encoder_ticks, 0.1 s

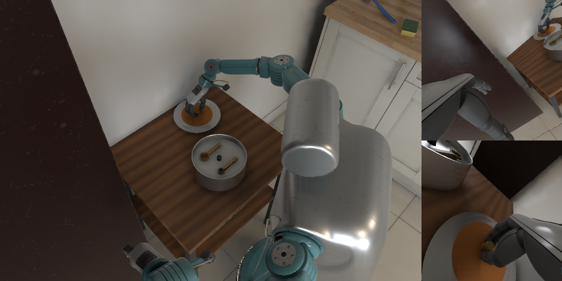R joints 82 55 -81 61 118 -57 -65, 600 -382 24, 0 -1 -100, 55 83 0, 18, tips 15 28 124, 24 62 126, 6 61 125. L joints 73 96 -20 126 107 -84 17, 386 360 338, 0 0 -100, -94 34 0, 96, tips 15 12 123, 21 -106 124, 4 -106 125. Torso joints 205. Base. Camera 184 527 1116, 22 -57 -79, -93 -36 0
2979,2678,1124,2739,3385,1405,1308,18,15,28,124,24,62,126,6,61,125,2873,3137,1818,3484,3261,1094,2245,96,15,12,123,21,-106,124,4,-106,125,205,0,0,2048

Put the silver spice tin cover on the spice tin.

2979,2678,1124,2739,3385,1405,1307,1,17,45,120,23,55,123,6,52,122,2873,3137,1819,3484,3261,1093,2245,96,15,12,123,21,-106,124,4,-106,125,205,0,0,2048
